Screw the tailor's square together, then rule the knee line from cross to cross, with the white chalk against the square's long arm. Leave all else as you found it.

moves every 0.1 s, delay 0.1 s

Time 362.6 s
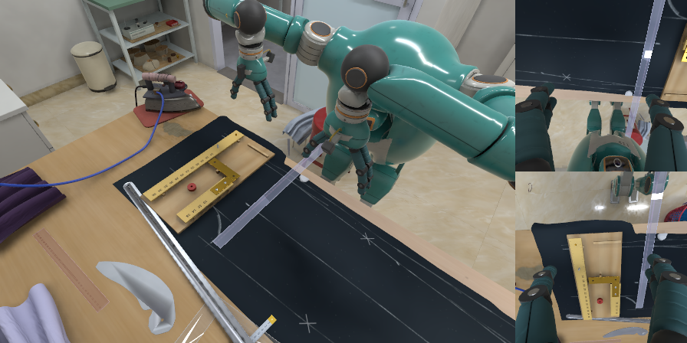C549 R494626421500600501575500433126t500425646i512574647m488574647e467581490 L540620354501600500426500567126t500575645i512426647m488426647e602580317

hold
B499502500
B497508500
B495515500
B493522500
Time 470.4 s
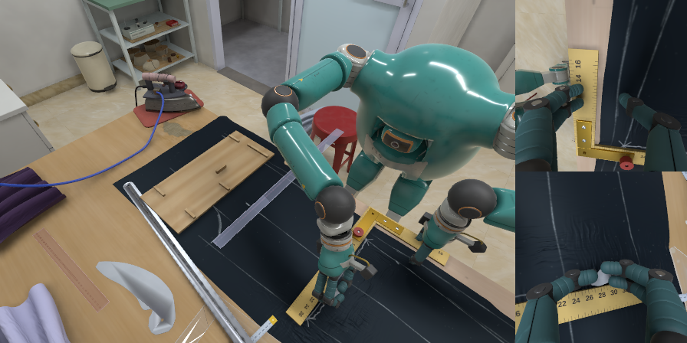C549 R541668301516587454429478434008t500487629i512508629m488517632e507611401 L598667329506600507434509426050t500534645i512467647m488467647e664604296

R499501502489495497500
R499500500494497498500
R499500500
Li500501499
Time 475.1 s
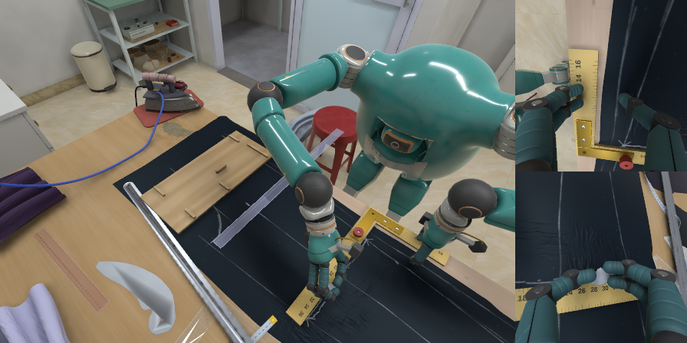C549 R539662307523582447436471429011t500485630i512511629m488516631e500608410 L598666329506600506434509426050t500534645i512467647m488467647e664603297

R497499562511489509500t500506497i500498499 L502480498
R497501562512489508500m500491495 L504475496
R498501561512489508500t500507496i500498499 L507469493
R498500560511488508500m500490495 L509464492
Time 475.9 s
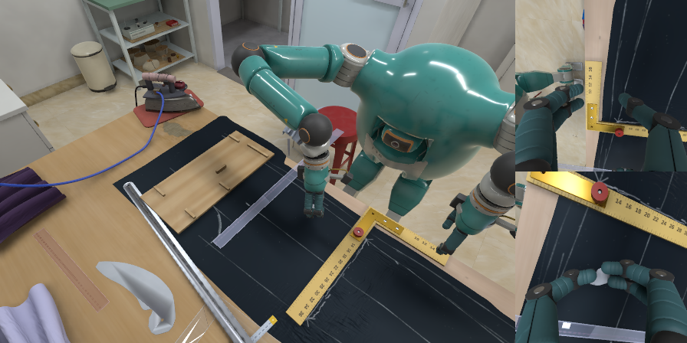C549 R537662361512598481469486406009t500486630i512508628m488516631e490596436 L603643325505600506434508426050t500534645i512467647m488467647e671594300

R497502558511490508500e497491526 L502493499500500500500
R498505554511491507500t500510494i500497499m500488493 L500499500
R499512539508493505500
R499518523505495503500
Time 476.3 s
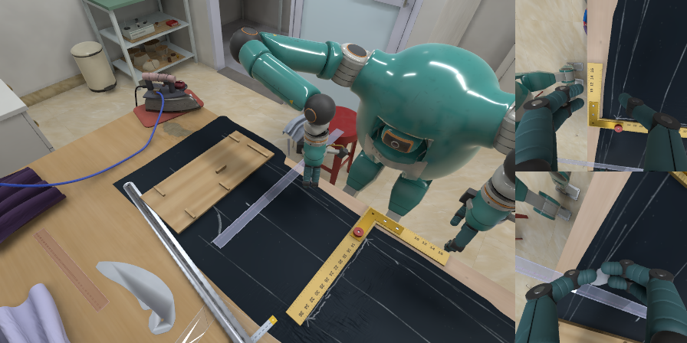C549 R535663385502600497484497401009t500486630i512508628m488516631e489594446 L604640324505600506434508426050t500534645i512467647m488467647e672592300

R499520511
R500518503
R500514500
R500509499
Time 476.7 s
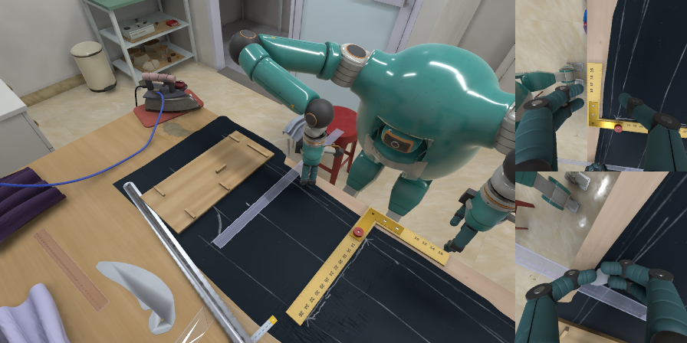C549 R535671390500600500487500401009t500486630i512508628m488516631e488597446 L604640324506600506434508426050t500534645i512467647m488467647e672592300

R500505499
R500503500
R500502500i500499500
hold
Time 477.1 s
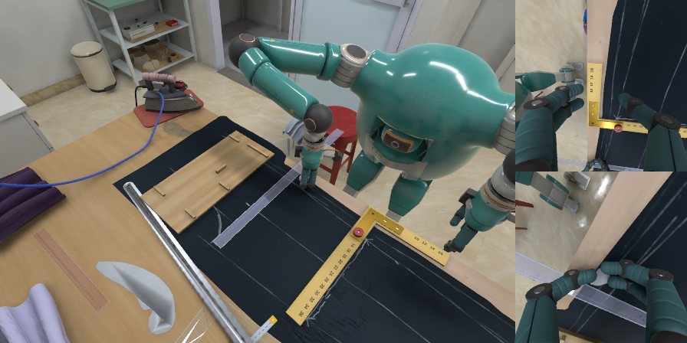C549 R535673389500600500487500401009t500486630i512508628m488516631e488598446 L604640324505600506434508426050t500534645i512467647m488467647e672592300

hold
Rt500505497m500494497
Rt500499500i500499500m500499500
Rt500498500i500502500m500501500
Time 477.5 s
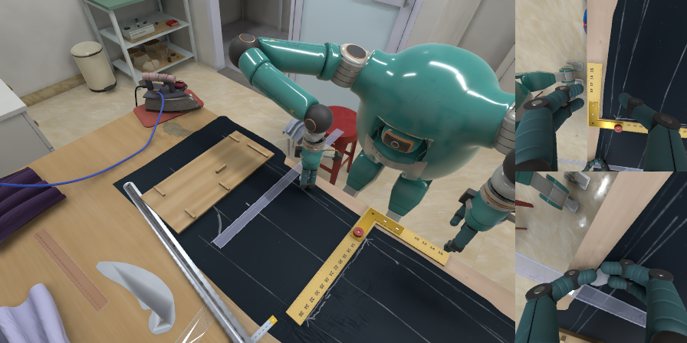C549 R535673389500600500487500401009t500486630i512508628m488516631e488598446 L604640324505600506434508426050t500534645i512467647m488467647e672592300

Rt500497500i500503500m500503500
Rt500496500i500505500m500505500
Rt500492500i500511501m500508500
Rt500493500i500511502m500506500
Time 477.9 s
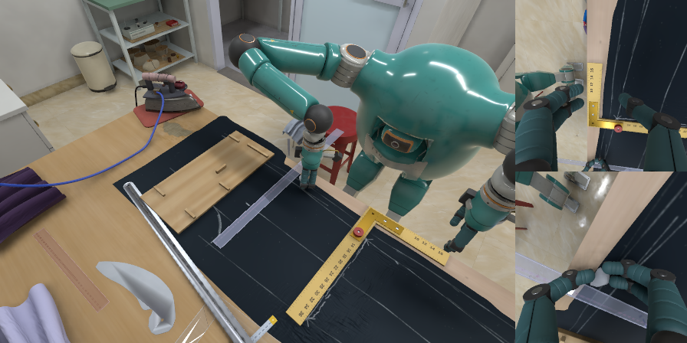C549 R535673389500600500487500401016t500482630i512511628m488519631e488598446 L604640324506600506434508426050t500534645i512467647m488467647e672592300

Ri500509502m500503500
Ri500506501
Ri500503501
hold
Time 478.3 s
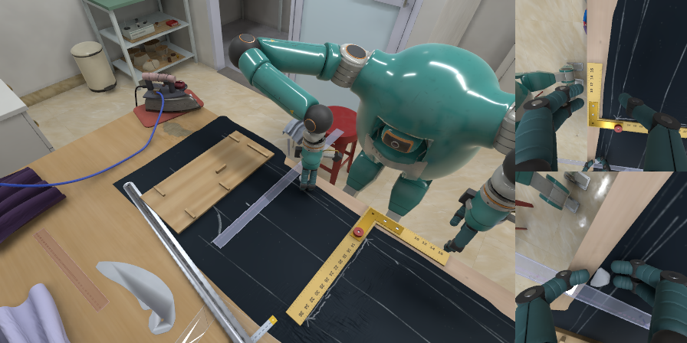C549 R535673389500600500487500401029t500476630i512522630m488523631e488598446 L604640324506600506434508426050t500534645i512467647m488467647e672592300

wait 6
R500498500
R500495500
R500491500
R500487500
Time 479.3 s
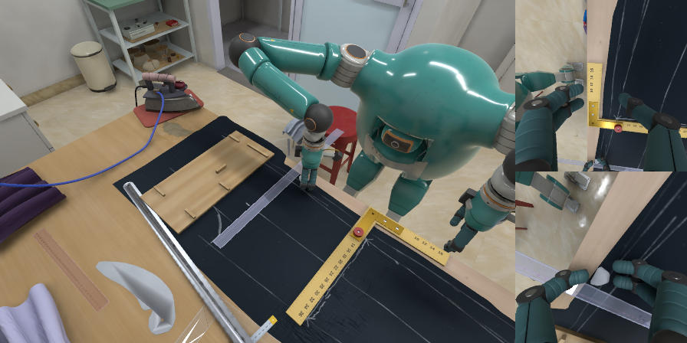C549 R535672389500600500487500401030t500476630i512522631m488523631e488597446 L604640324506600506434508426050t500534645i512467647m488467647e672592300

R500483500
R500483500
R500486501
R500491500e502493501
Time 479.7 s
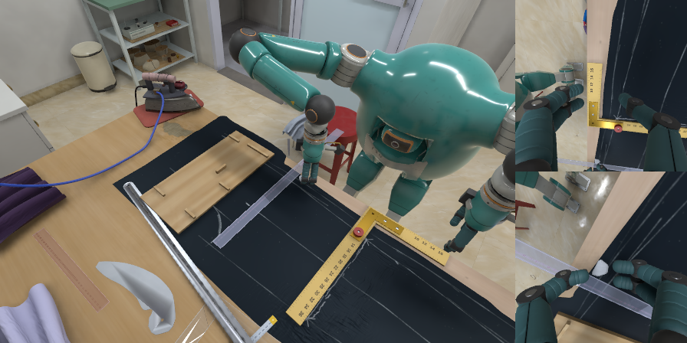C549 R535665389500600500487500401030t500476630i512522631m488523631e489594447 L604640324505600506434508426050t500534645i512467647m488467647e672592300

R500496500e503494498
hold
hold
hold
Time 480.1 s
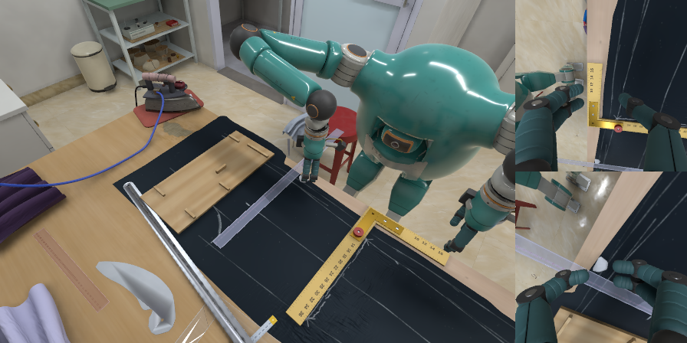C549 R535663389500600500487500401030t500476630i512522631m488523631e489593447 L604640324506600506434508426050t500534645i512467647m488467647e672592300

hold
R499495499t500497499i500504500m500503499
R498489498t500490502i500512504m500512503
R497480496t500486509i500520515m500519515
R495473494t500483514m500516514
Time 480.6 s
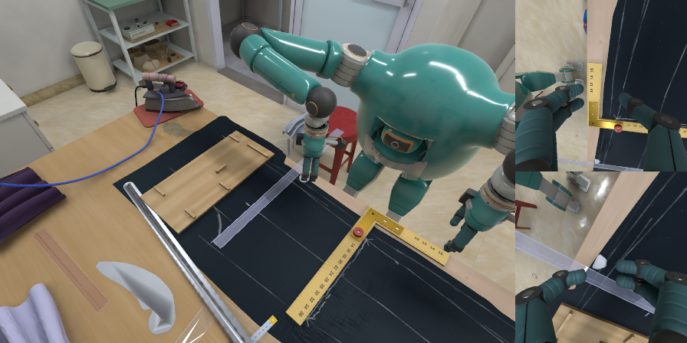C549 R534657388500600500487500401056t500465636i512538641m488538641e490591448 L604640324506600506434508426050t500534645i512467647m488467647e672592300

R495471494
R495473495t500494506i500502502m500502502
R496480496
R497486497
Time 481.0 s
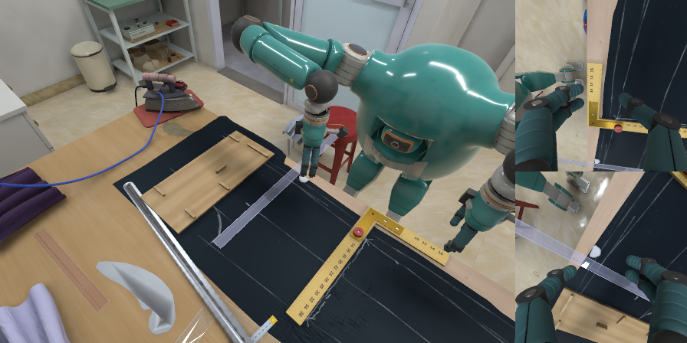C549 R532647386500600500487500401070t500456645i512543645m488543645e491587449 L604640324506600506434508426050t500534645i512467647m488467647e672592300

hold
R500498500
R500500500
hold
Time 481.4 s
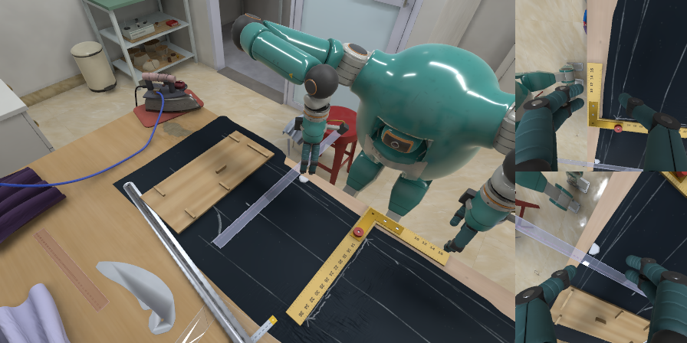C549 R532646386500600500487500401070t500456644i512543645m488543645e491586449 L604640324506600506434508426050t500534645i512467647m488467647e672592300

hold
hold
hold
hold
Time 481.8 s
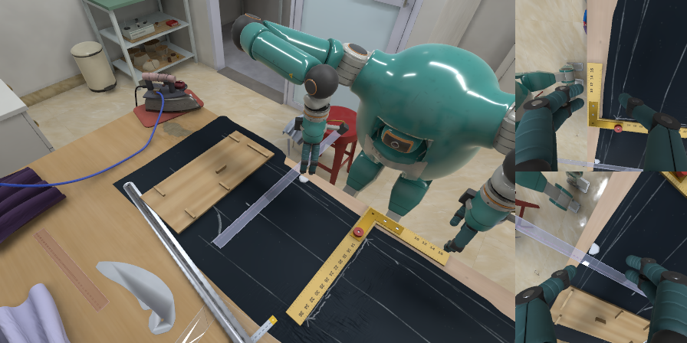C549 R532646386500600500487500401070t500456644i512543645m488543645e491587448 L604640324506600506434508426050t500534645i512467647m488467647e672592300

hold
hold
hold
hold
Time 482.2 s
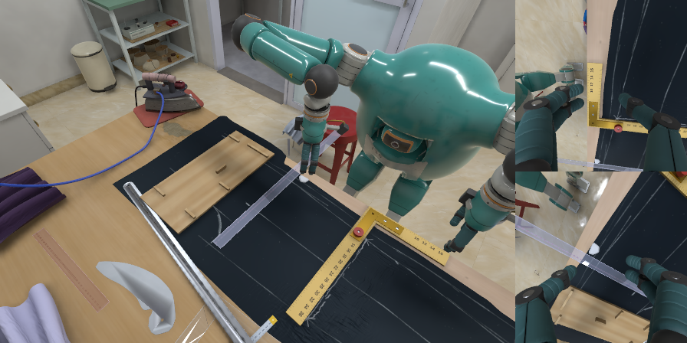C549 R532646386500600500487500401070t500456644i512543645m488543645e491587448 L604640324506600506434508426050t500534645i512467647m488467647e672592300

done
